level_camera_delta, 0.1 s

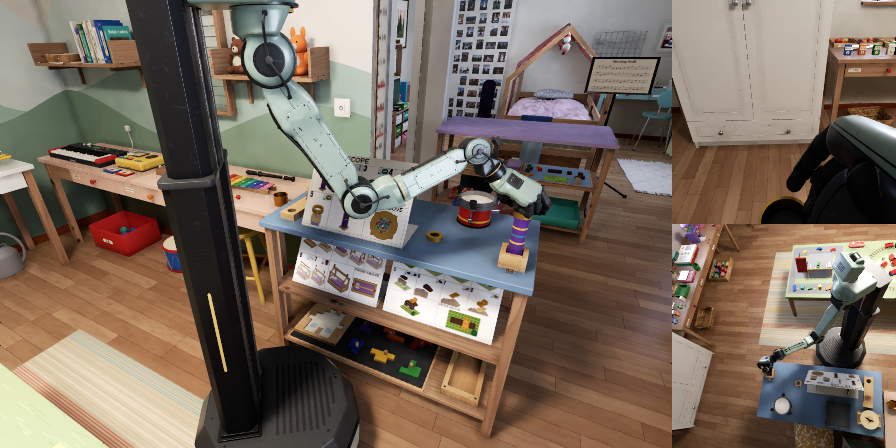R 557 468 990, 40 83 40, 68 3 -74, 38, tips 18 17 139, 20 96 140, 8 52 89, -13 49 79. Base. Camera 665, -1 46 89, 100 2 0

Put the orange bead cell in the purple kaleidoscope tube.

R500497500500500500501t502500500i500500500m500500500r500500500 B500500500
